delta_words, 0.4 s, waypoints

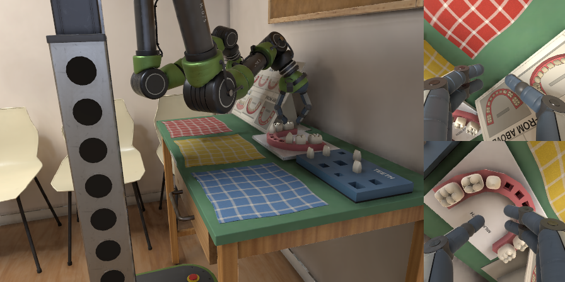R 250 261 1045, 0 100 1, -96 -1 27, 26, tips 0 -22 145, 12 21 147, -12 21 146. L 87 224 1348, 0 100 0, 55 0 84, 28, tips 0 23 145, 12 -22 146, -12 -22 147. Base. Camera 1147, -1 30 95, 100 4 0

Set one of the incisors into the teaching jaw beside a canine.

R right 69 down 17 near 135 ccw 30 tipright 1t500500500i500500500m500500500 L right 0 tipaway 0 open 1t500500500i500500500m500500500 B500500500
